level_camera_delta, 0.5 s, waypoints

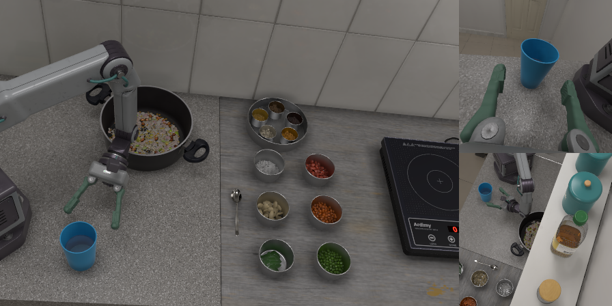R -147 1064 595, -25 38 -89, -96 0 27, 100. Camera 1156, 13 79 60, 99 -16 0

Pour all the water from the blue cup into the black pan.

R486526443
